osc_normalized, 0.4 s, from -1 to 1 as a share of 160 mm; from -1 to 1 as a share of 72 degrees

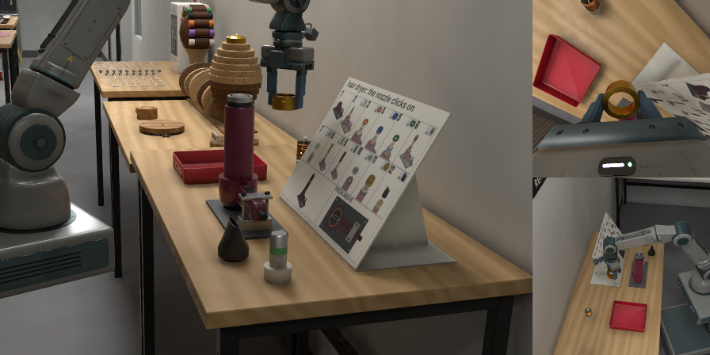R 616 -72 204, -1 0 -100, 31 -95 0, 59. Base. Camera -388 -1275 471, 60 75 -27, 79 -62 3

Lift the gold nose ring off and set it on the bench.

[0.163, 0.064, -0.431, 0.000, -0.001, -0.222, 0.07, 0.000, 0.000, 0.000]
